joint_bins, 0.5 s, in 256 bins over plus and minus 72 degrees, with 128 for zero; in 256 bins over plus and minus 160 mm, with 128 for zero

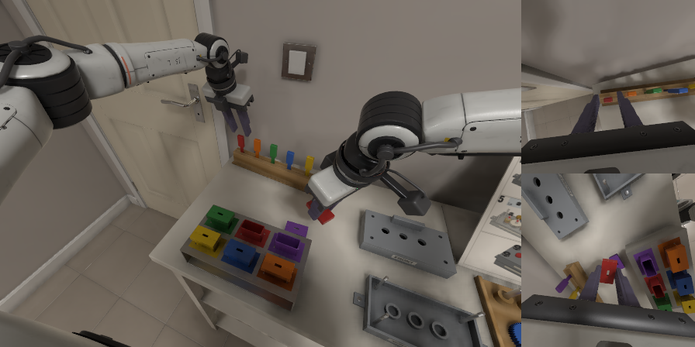R joints 114 21 -113 108 -87 62 39, 459 -23 128, 25 12 -96, -72 69 -10, 31. L joints 100 28 -108 52 -78 66 -170, 701 253 137, 33 -8 -94, -22 -98 0, 41. Torso joints 389. Base. Camera 149 23 503, 70 21 -69, 28 -96 0

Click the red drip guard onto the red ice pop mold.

122 101 138 121 128 125 94 44 128 128 128 128 128 128 128 82 128 128 128 128
